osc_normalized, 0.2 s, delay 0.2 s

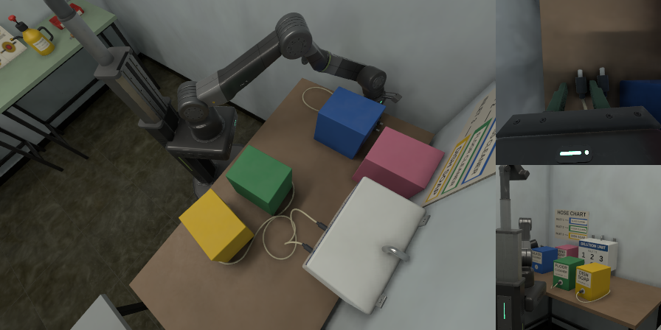R 809 121 15, 34 -17 -93, -45 -90 0, 39. Base. Camera 486 -545 946, -21 39 -90, 97 15 -17

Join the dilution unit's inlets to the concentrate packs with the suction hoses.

[0.000, 0.000, 0.000, 0.000, 0.000, 0.000, 1.00, 0.000, 0.000, 0.000]
